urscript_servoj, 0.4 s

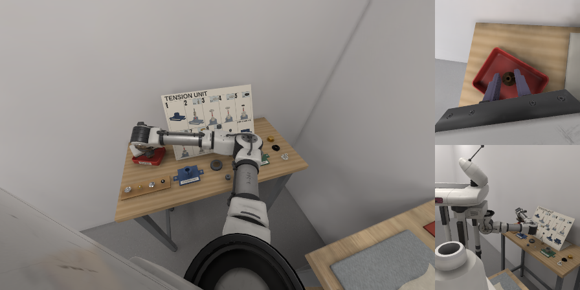R joints -4 83 -88 107 57 -73 -124, 566 512 34, 29 47 -83, 85 -53 0, 30. Torso joints 642. Base. Head 21 45. Camera 246 29 556, 66 25 -71, 36 -93 0
servoj([-0.0644, 1.4559, -1.5445, 1.8706, 0.9931, -1.2772, -2.1646])
rq_move(186)
set_torso([0.642])
set_base([0.000, 0.000, 0.0000])
set_head([0.3688, 0.7887])

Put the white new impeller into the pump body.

servoj([-0.0192, 1.5212, -1.4529, 1.9536, 1.0763, -1.3724, -2.1306])
